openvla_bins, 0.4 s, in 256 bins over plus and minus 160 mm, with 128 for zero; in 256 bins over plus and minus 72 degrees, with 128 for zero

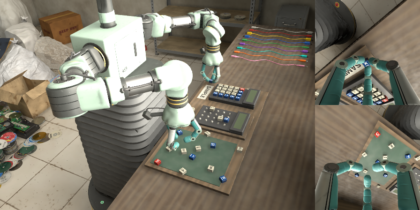R 68 116 887, 8 82 57, 47 -53 71, 26, tips 0 -21 133, 18 10 133, -18 10 133. L 265 -127 1388, 7 82 57, 58 -50 64, 14, tips 0 12 146, 15 -8 146, -15 -7 146. Base. Camera 744, -8 -82 -57

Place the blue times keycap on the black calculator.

128 128 128 128 128 128 47 128 128 128 128 128 128 128 128 128 123 142 81 132 171 158 0 128 128 128 128 128 128 128 128 128 128 128 128
